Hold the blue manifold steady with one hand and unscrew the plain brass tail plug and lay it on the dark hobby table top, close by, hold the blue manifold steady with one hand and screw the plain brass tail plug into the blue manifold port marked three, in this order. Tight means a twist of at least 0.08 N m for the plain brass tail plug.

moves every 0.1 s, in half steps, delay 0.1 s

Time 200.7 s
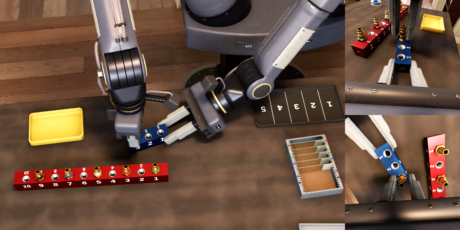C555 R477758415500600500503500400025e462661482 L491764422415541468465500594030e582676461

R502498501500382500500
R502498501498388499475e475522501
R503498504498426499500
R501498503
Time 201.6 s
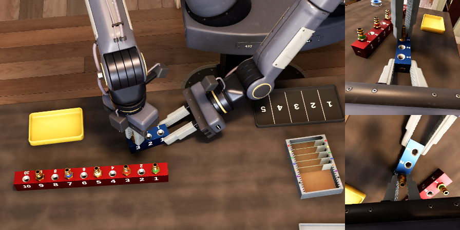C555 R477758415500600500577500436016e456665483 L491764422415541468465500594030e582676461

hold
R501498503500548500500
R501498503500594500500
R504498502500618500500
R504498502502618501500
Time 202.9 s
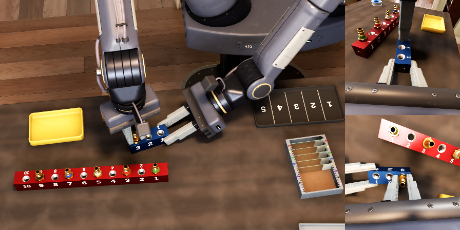C555 R477758416501600500406501465016e467657481 L491764422415541468464500593030e582676461

R502498501499620502500
R500498500500618500500
R500498500500618500500
R500498500500618500500
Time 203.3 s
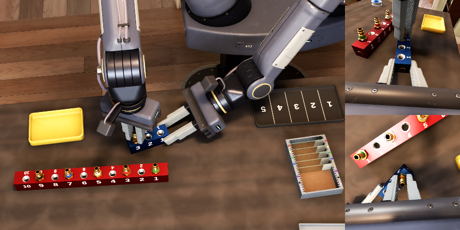C555 R477758416501600500411501546016e471655480 L491764422415541468464500593030e582676461

R500498500499620502500
R499498502499620502500e517494493
R499498502500620500500
R499498502500612500510
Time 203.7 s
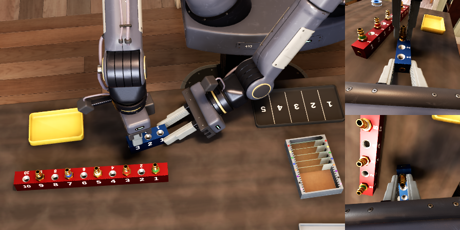C555 R477758416500600499475501597016e476653479 L491764422415541468465500593030e581676461

R502498501501572503509
R502498501501528503500
R501498503500506500500
R501498503500492500500
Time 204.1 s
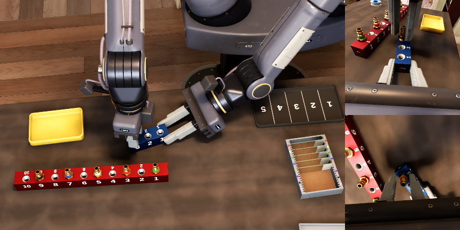C555 R477758415499600500517500598026e479652478 L491764422415541468465500594030e582676461

R501498503500452500500
R504498502500410500500
R501498503500386500500
R501498503500380500500
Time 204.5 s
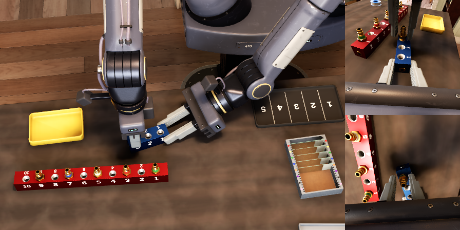C555 R477758415500600500477500597025e477652479 L491764422415541468465500594030e582676461

R501498503500382500500e473512505
R501498503500380500500
R501500503500384500500
R502498501500380500500
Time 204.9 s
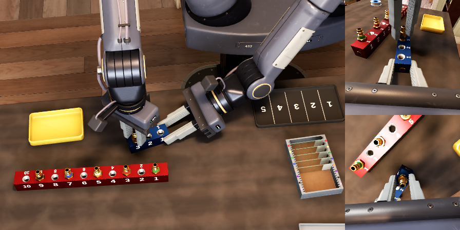C555 R477758416500600500412500548025e472654480 L491764422415541468465500594030e582676461

R504498502500382500500
R502498501500382500500
R501498503500382500500
R501498503500380500500e472518502
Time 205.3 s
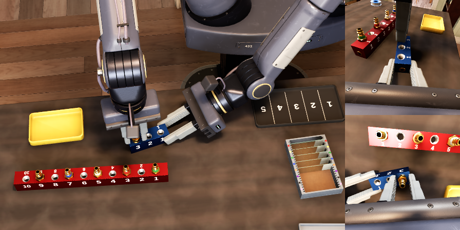C555 R477758415500600500406500467025e469656481 L491764422415541468465500594030e582676461

R503498504500382500500
R501500503500380500500
R502498501500382500500
R502498501500382500500
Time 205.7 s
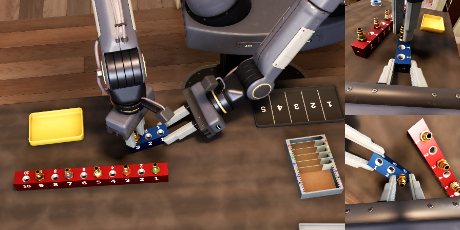C555 R477758416500600500462500408025e464659482 L491764422415541468465500594030e582676461

R502498501500380500500
R501498503500382500500
R501498503500384500500e474522503
R501498503500390500475
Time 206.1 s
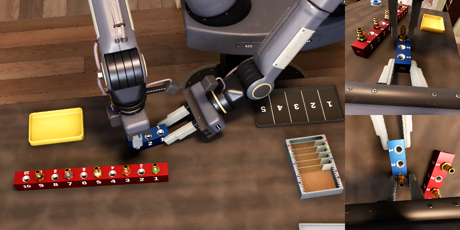C555 R477758415500600501543500410025e460662482 L491764422415541468465500594030e582676461

R501498503500426500500
R504498502500470500500
hold
hold
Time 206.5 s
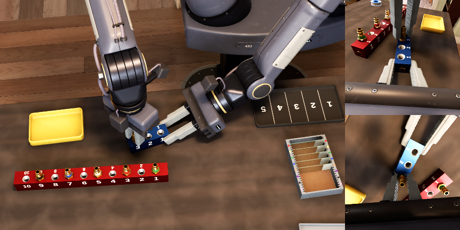C555 R477758416500600501577501436016e457665483 L491764422415541468465500594030e582676461

hold
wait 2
R502498501498546499500
R502498501498592499500
R502498501500618500500
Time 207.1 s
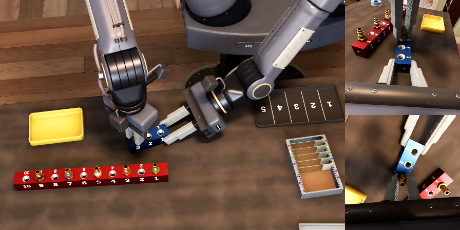C555 R477758416500600501570500428016e457664483 L491764422415541468465500594030e582676461

R502498501500616500500
R502498501500618500500
R502498501499618502500e515490496
R502498501499620502500
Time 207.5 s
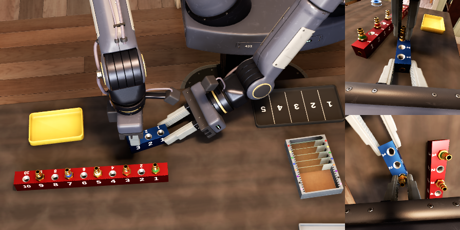C555 R477758416501600501495501400016e462661482 L491764422415541468465500594030e582676461

R502500501500618500500
R502500501500618500500
R502498501499620502500
R502500501499618502500
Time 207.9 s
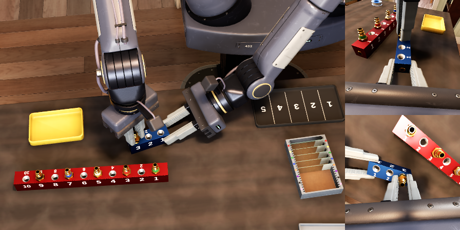C555 R477758416501600500422501438016e466658481 L491764422415541468464500593030e582676461

R502500501500620500500
R502500501500620500500
R500500500500620500500e516494494
R499500502500616500500
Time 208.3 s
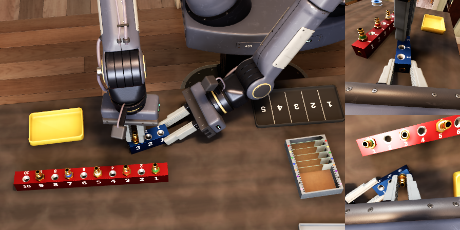C555 R477758416500600500401501517016e471655480 L491764422415541467464500593030e581676461

R499500502499618502500
R499500502499620502500
R499500502500620500500
R499500502500618500500
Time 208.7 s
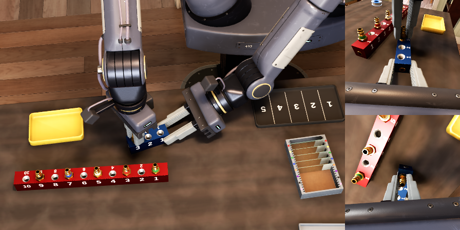C555 R477758416500600499447501585016e475653480 L491764422415541468464500593030e581676461

R499498502502610501510
R501498503501572503509e508500493
hold
R501498503500504500500
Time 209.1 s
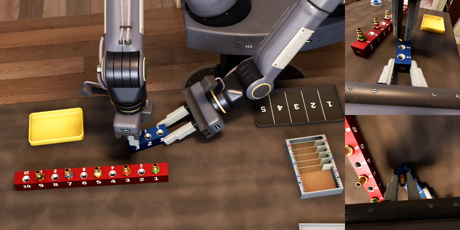C555 R477758416500600500515500599017e478652478 L491764422415541468465500594030e582676461

R502498501500492500500
R502498501500454500500
R502498501500410500500
R501498503500386500500
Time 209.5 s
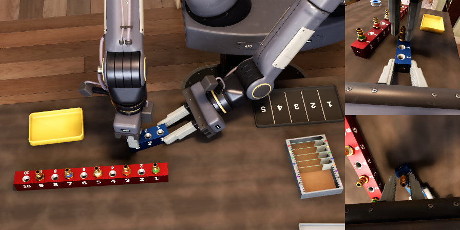C555 R477758415500600500506500600025e477653478 L491764422415541468465500594030e582676461

R501498503500382500500
R503498504500382500500
R504498502500382500500
R502500501500380500500
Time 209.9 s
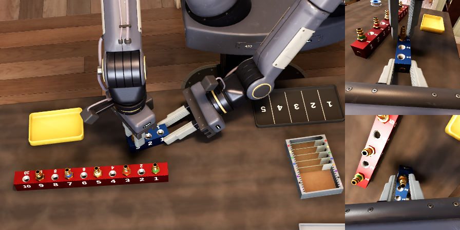C555 R477758416500600500431500573025e474654480 L491764422415541468465500594030e582676461

R502500501501380498500
R501498503501382498500e471516504
R501498503500382500500
R501498503498382499500
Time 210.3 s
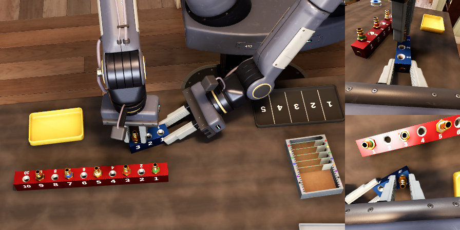C555 R477758415500600500400500497025e469656480 L491764422415541468465500594030e582676461

R504498502500382500500
R501498503500384500500
R502498501500382500500
R501498503500382500500
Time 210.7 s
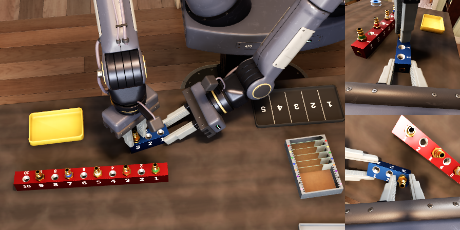C555 R477758415500600500435501424025e465659481 L491764422415541468465500594030e582676461

R501498503500380500500e474520503
R504498502498382499500
R502498501498382499500
R502498501500382500500
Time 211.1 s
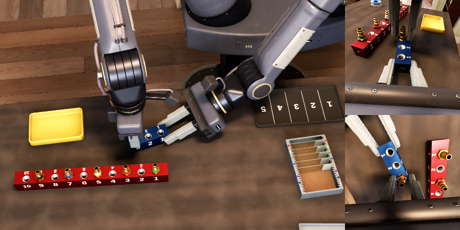C555 R477758416500600500514500401025e460662482 L491764422415541468465500594030e582676461

R501498503500390500475
R501498503500430500500
R501498503500470500500
hold
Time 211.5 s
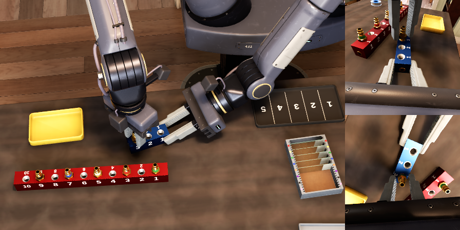C555 R477758416500600501575500434025e457665483 L491764422415541468465500594030e582676461

hold
hold
hold
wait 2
R502498501500546500500e503498499
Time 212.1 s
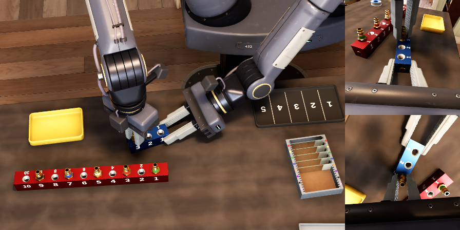C555 R477758416500600501577500436016e457665483 L491764422415541468465500594030e582676461

R502498501500594500500
R504498502499618502500
R504498502499618502500
R504498502500618500500
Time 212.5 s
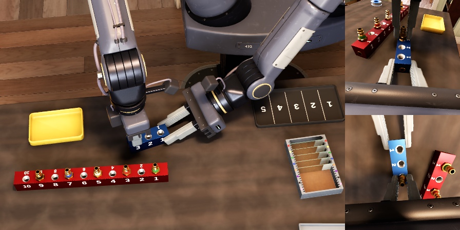C555 R477758416500600501525500403016e460663482 L491764422415541468465500594030e582676461

R502498501500618500500
R502498501500620500500e516490494
R502498501499616502500
R501498503499618502500
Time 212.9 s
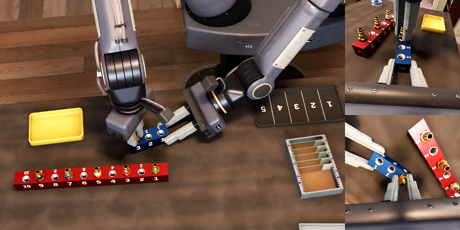C555 R477758416501600500444501417016e464659482 L491764422415541467464500593030e582676461

R502498501500618500500
R502498501500618500500
R502498501500618500500
R502498501500618500500e516492494
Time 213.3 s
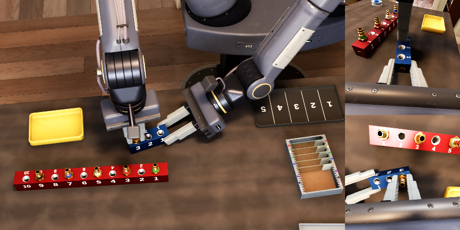C555 R477758416501600500401501484016e468657481 L491764422415541467464500593030e582676461

R500498500500620500500
R500498500499620502500
R500498500499620502500
R499498502500618500500
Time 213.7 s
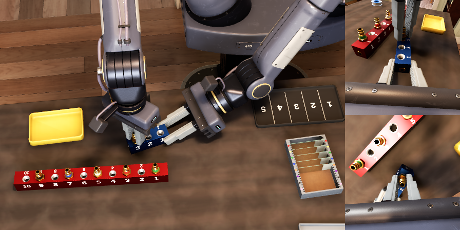C555 R477759416500600500423500564016e472654480 L491764422415541467464500593030e581676461

R499498502500618500500
R499498502499618502500e517496493
R502498501499610502510
R499498502500574500509
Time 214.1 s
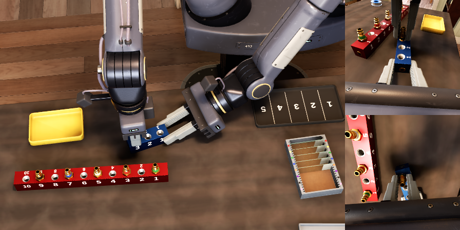C555 R477759416500600500495500600016e477653479 L491764422415541468465500594030e581676461

R501498503500530500500
hold
hold
R502498501
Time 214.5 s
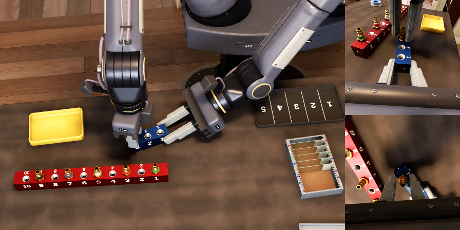C555 R477759416500600500518500598025e478652478 L491764422415541468465500594030e582676461

R502498501500490500500
R502498501500452500500
R501498503500412500500
R501498503500388500500
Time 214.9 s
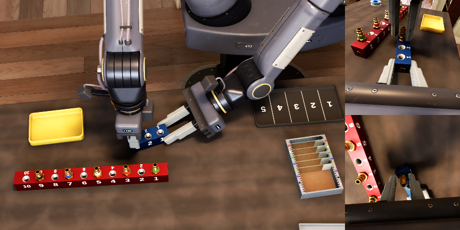C555 R477759415500600500496500600025e478652478 L491764422415541468465500594030e582676461

R501498503500384500500
R504498502500382500500
R504498502500380500500e474512503
R501498503500382500500
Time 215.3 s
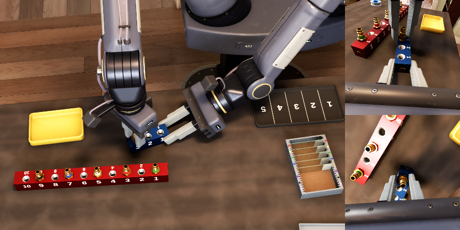C555 R477759415500600500431500572025e474654479 L491764422415541468465500594030e582676461

R501500503500382500500
R501500503500382500500
R502498501500380500500
R502498501500382500500
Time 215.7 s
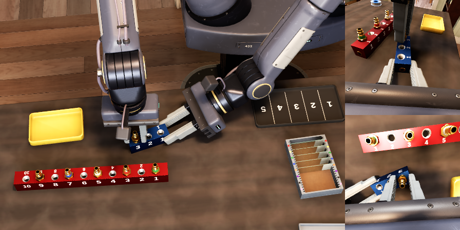C555 R477759416500600500401500487025e469656480 L491764422415541468465500594030e582676461

R504498502500380500500e474518503
R501498503500382500500
R501498503500382500500
R501498503500382500500
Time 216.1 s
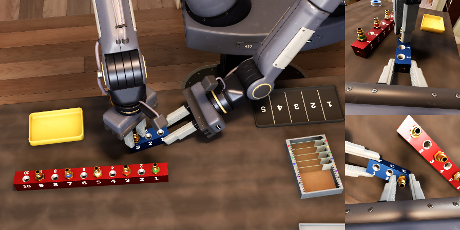C555 R477759415500600500443500418025e464659481 L491764422415541468465500594030e582676461

R503498504500380500500
R501498503500380500500
R502498501500384500500
R502498501501382498500e472522502
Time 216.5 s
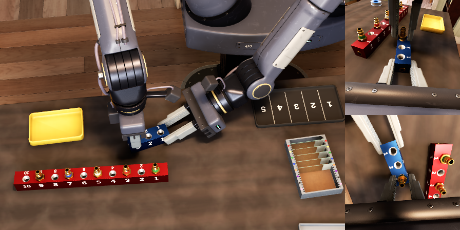C555 R477759416500600501524501403025e461662482 L491764422415541468465500594030e582676461

R502498501501390498475
R501498503498426499500
hold
hold
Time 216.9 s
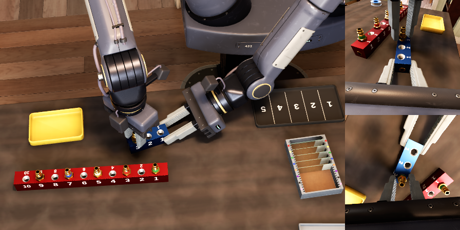C555 R477759416500600500577500436022e456665482 L491764422415541468465500594030e582676461

R502498501500500500500
hold
hold
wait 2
R501498503500546500500
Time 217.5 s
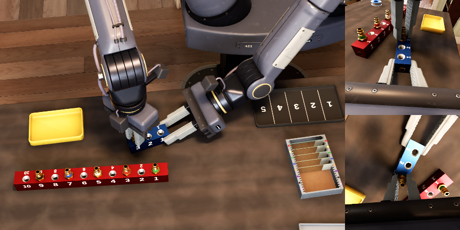C555 R477759416500600500577500436016e456665483 L491764422415541468465500594030e582676461

R501498503500594500500
R502498501500618500500
R502498501502618501500
R502498501502620501500e518490495
